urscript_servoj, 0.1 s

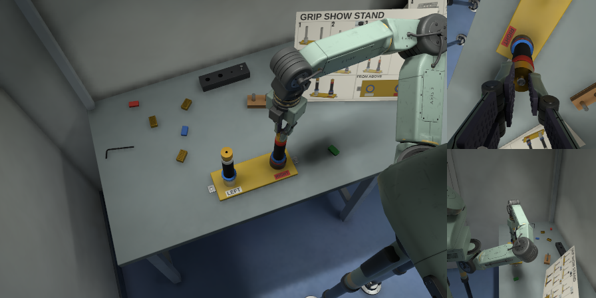R joints 32 116 -63 121 -54 98 159, 493 212 1025, 0 0 -100, 88 48 0, 15. Torso joints 615. Base. Camera 35 483 1893, 47 -11 -88, -33 -94 -6
servoj([0.5614, 2.0172, -1.0992, 2.1097, -0.9399, 1.7026, 2.7686])
rq_move(223)
set_torso([0.615])
set_base([0.000, 0.000, 0.0000])

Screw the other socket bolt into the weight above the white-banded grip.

servoj([0.5366, 2.0256, -1.0935, 2.0439, -0.9380, 1.7405, 2.6952])
rq_move(204)
